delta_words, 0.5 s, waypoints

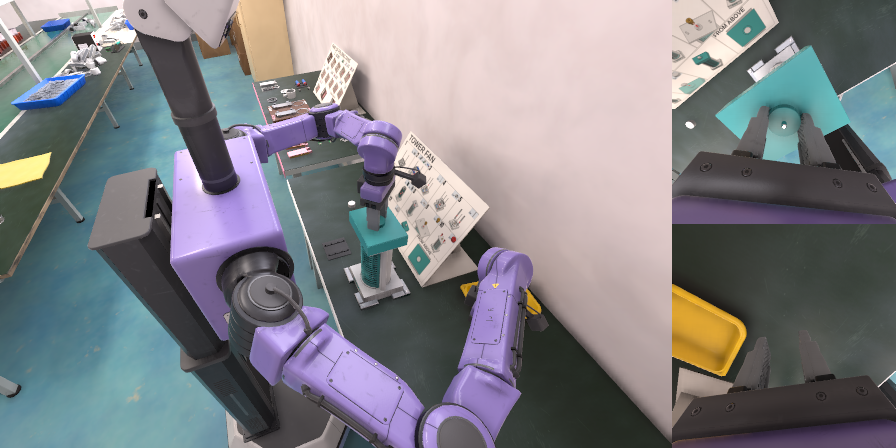R 281 709 374, 0 100 0, -60 0 -80, 38. L 65 552 586, 0 100 -1, -46 -1 -89, 38. Base. Camera 812, -5 69 72, 100 7 0

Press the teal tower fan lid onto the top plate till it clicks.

R left 1 L left 1 down 7 away 1 tipaway 0 close 10
